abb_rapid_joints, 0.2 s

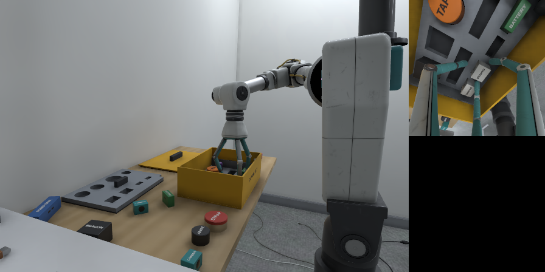R joints 120 71 -125 133 -87 74 56, 324 -224 38, -6 8 -100, -100 -5 6, 64, tips 0 -33 199, 36 21 200, -36 21 199. Torso joints 280. Base. Camera 79 539 343, 42 -89 -19, -90 -43 2
MoveAbsJ [119.5,70.7,-125.2,132.5,-87.3,74.0,55.8], vmax, fine, tool0;
g_MoveTo 64.5;
Set_thumb [0.0,-32.9,199.3];
Set_index [35.6,20.7,199.7];
Set_middle [-36.1,21.2,199.4];
Set_torso [280.4];
Set_base [0.0,0.0,0.0];

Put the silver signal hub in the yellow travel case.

MoveAbsJ [119.8,70.7,-124.9,132.7,-86.9,74.3,55.9], vmax, fine, tool0;
g_MoveTo 64.2;
Set_thumb [0.0,-35.0,199.3];
Set_index [33.7,19.6,199.7];
Set_middle [-36.9,21.8,199.4];
Set_base [0.0,0.1,0.0];
